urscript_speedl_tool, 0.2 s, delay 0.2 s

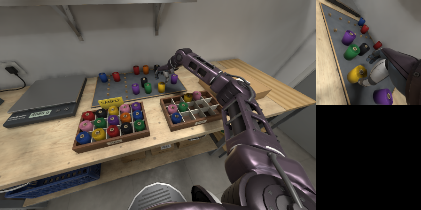R 22 365 545, -7 100 5, -77 -8 63, 54, tips 13 6 105, 20 73 105, 5 73 105, -8 34 55, -18 33 50. Base. Camera 457, 0 73 68, 100 0 0

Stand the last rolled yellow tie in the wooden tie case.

speedl(in_tool([0.000, -0.004, 0.059, 0.00, 0.00, 0.00]), a=5)
rq_move(85)
set_thumb([0.000, 0.000, 0.000])
set_index([0.000, 0.000, 0.000])
set_middle([0.000, 0.000, 0.000])
set_ring([0.000, 0.000, 0.000])
set_little([0.000, 0.000, 0.000])
set_base([0.000, 0.000, 0.00])
